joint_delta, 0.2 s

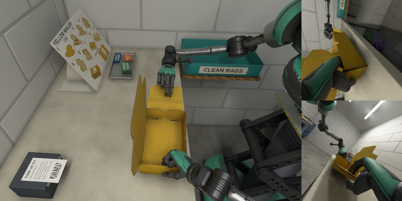R joints 30 42 -24 78 125 -76 -90, 487 -169 89, 7 67 -74, 6 74 67, 27, tips 16 28 124, 23 69 125, 6 70 125, -10 40 66, -21 38 61. L joints 13 48 -26 111 66 -41 -78, 498 159 31, 65 -2 -76, -3 100 -5, 3, tips 12 -35 123, 22 -54 122, 7 -54 122, -10 -43 56, -22 -41 50. Torso joints 253. Base. Camera 545 483 670, 2 -72 -69, -100 -4 2

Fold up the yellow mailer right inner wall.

R500481491479488502482504t499497500i500500500m500500500r500500500l501500500 L499496494486507503488497t509460477i498511495m499514492r500501501l500500500
